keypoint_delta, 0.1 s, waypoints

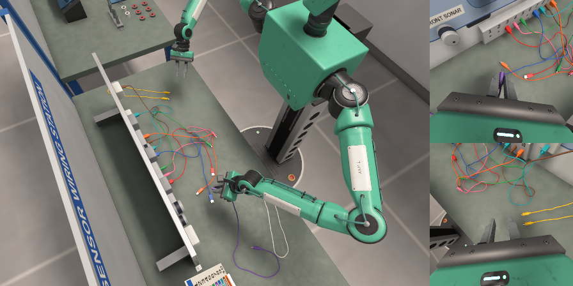R -140 1038 964, -8 82 -57, -99 0 15, 27. L 42 1067 362, -56 81 15, 26 0 97, 12. Base. Camera 1216, 3 88 48, 100 -3 0

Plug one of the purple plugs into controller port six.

R501500499497501501498501502 L436505618484499447502499468 B500500500
